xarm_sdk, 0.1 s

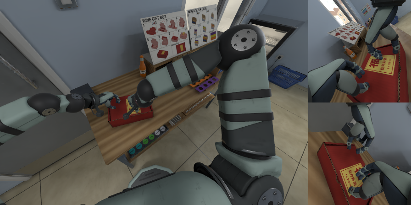R 460 -10 912, 3 0 -100, 94 33 3, 30, tips 13 18 105, 17 61 106, 3 61 105, -10 61 102. L 503 82 924, 5 -26 -96, -79 58 -20, 20, tips 12 -23 104, 20 -56 105, 6 -56 105, -8 -34 55. Base. Camera 127 -21 1366, 59 -17 -79, -28 -96 0
right.set_servo_cartesian([460.1, -9.9, 912.0, 178.3, 0.4, 109.2])
right.set_gripper_position(320)
right.move_thumb(12.6, 17.9, 104.7)
right.move_index(17.4, 61.0, 105.6)
right.move_middle(3.5, 60.6, 105.5)
right.move_ring(-10.5, 61.2, 102.2)
left.set_servo_cartesian([503.2, 82.4, 924.2, -168.3, -9.9, -128.7])
left.set_gripper_position(213)
left.move_thumb(12.4, -22.7, 104.0)
left.move_index(20.0, -55.5, 104.9)
left.move_middle(5.7, -55.6, 104.9)
left.move_ring(-8.4, -33.8, 55.3)
base.move(0.0, 0.0, 0.0)

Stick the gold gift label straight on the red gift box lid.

right.set_servo_cartesian([437.3, -6.3, 904.8, 176.9, 0.2, 102.0])
right.set_gripper_position(325)
right.move_thumb(12.7, 17.8, 104.7)
right.move_index(17.4, 61.1, 105.7)
right.move_middle(3.4, 61.2, 105.3)
right.move_ring(-10.5, 60.5, 102.1)
left.set_servo_cartesian([512.0, 84.5, 914.7, -178.0, -6.3, -133.6])
left.move_thumb(12.3, -22.8, 104.0)
left.move_ring(-8.4, -33.8, 55.4)
base.move(0.0, -0.1, 0.0)
